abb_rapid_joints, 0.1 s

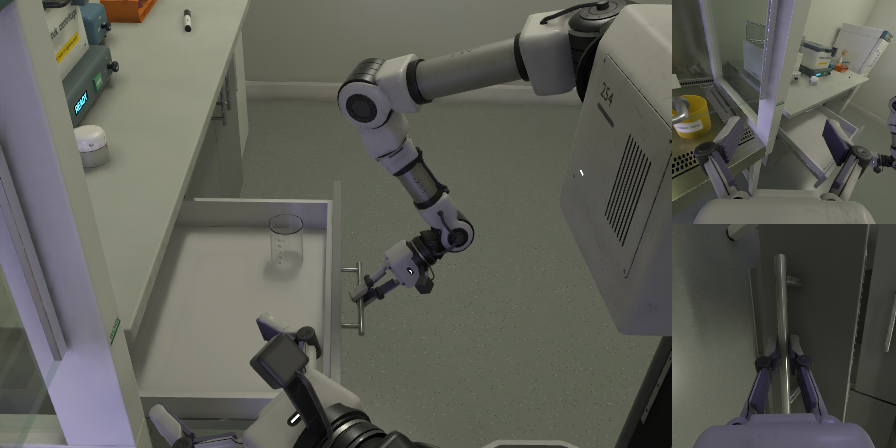R joints 70 24 108 142 -89 -97, 390 -318 33, 78 25 -57, 58 0 81, 11. L joints 153 59 129 96 -31 10, 537 275 499, 71 -69 -15, -67 -73 17, 96. Torso joints 658. Camera 444 628 902, 0 -81 -59, -100 -1 1
T_ROB_R: MoveAbsJ [69.8,24.2,108.2,142.1,-89.4,-97.4], vmax, fine, tool0;
T_ROB_R: g_MoveTo 11.1;
T_ROB_L: MoveAbsJ [153.4,58.8,128.8,96.1,-31.2,9.7], vmax, fine, tool0;
T_ROB_L: g_MoveTo 96.0;
Set_torso [657.7];

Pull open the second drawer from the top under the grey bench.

T_ROB_R: MoveAbsJ [69.0,24.2,108.5,142.1,-89.3,-97.5], vmax, fine, tool0;
T_ROB_R: g_MoveTo 0.0;
T_ROB_L: MoveAbsJ [153.2,58.4,128.6,96.3,-31.5,9.9], vmax, fine, tool0;
